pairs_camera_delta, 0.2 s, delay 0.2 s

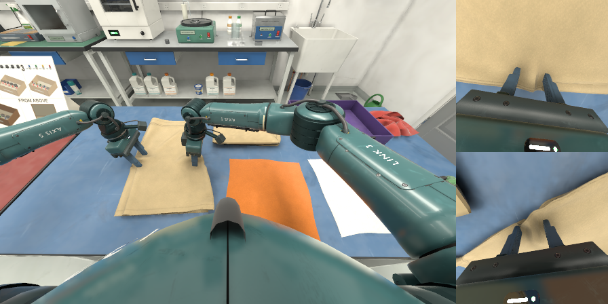R -124 22 585, -15 65 75, 0 75 -66, 45. L -334 24 583, 16 64 75, -1 76 -65, 47. Base. Head 0 49. Camera 472, 0 -66 -75

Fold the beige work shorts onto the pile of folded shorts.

R: position x=+0 y=+2 z=+4 rotation rx=+0.2 ry=+0.6 rz=+0.1 grip=-3 | L: position x=+0 y=+2 z=+2 grip=-5 | base forward=+0 left=+0 turn_left=+0.0 | head pan=-0.1 tilt=+0.0
